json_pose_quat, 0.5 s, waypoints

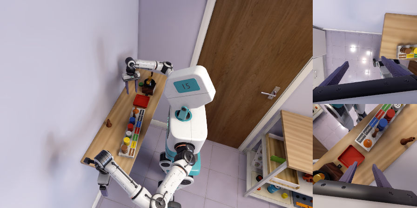R 430 -380 141, -8 17 -98, 90 43 0, 59. L 441 370 235, 0 0 -100, 0 -100 0, 128. Base. Camera 258 752 1335, -2 -65 -76, -99 -7 9
{"right": {"position": [0.430, -0.380, 0.141], "rotation": [0.077, -0.530, -0.843, -0.051], "gripper": 0.059}, "left": {"position": [0.441, 0.370, 0.235], "rotation": [0.001, 1.000, 0.001, 0.000], "gripper": 0.128}, "base": [0.000, 0.000, 0.000]}

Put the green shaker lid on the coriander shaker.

{"right": {"position": [0.412, -0.507, 0.141], "rotation": [0.065, -0.448, -0.891, -0.035]}}
